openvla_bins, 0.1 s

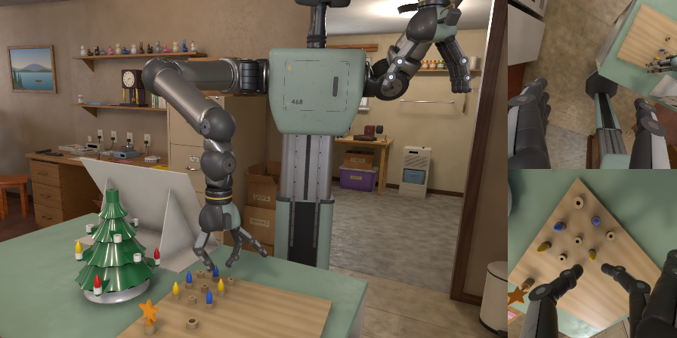R -78 214 818, 0 98 21, 90 -9 42, 27, tips 0 -23 145, 23 103 129, 0 21 146, -23 103 129. L 354 -176 743, -2 98 20, -100 -4 9, 126, tips 0 76 145, 23 -74 147, 0 -74 147, -23 -74 147. Base. Camera 471, 2 -98 -20

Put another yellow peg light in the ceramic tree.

129 132 129 128 129 127 55 128 128 128 128 128 128 128 128 128 128 128 128 128 128 128 128 128 128 255 128 128 128 128 128 128 128 128 128 128 128 128 128 128 128
